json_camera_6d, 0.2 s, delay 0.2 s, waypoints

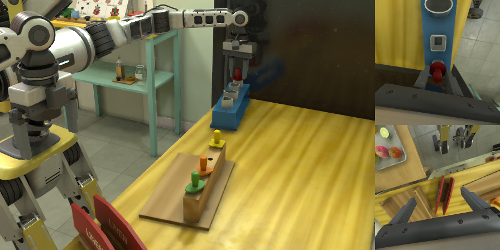R -264 27 809, 0 89 45, 50 -39 78, 110. L 186 -184 1531, 1 89 46, -87 -21 45, 38. Base. Camera 1497, 0 -89 -45
{"right": {"position": [-0.264, 0.027, 0.809], "rotation": [-0.868, -0.222, 0.444, 0.496, -0.390, 0.776], "gripper": 0.110}, "left": {"position": [0.186, -0.184, 1.531], "rotation": [-0.495, 0.402, -0.771, -0.869, -0.214, 0.446], "gripper": 0.038}, "base": [0.000, 0.000, 0.000]}

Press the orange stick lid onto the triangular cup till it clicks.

{"right": {"position": [-0.264, 0.026, 0.809], "rotation": [-0.868, -0.221, 0.444, 0.496, -0.390, 0.775], "gripper": 0.110}, "left": {"position": [0.185, -0.187, 1.529], "rotation": [-0.495, 0.397, -0.773, -0.869, -0.225, 0.441], "gripper": 0.038}, "base": [0.000, 0.000, 0.001]}
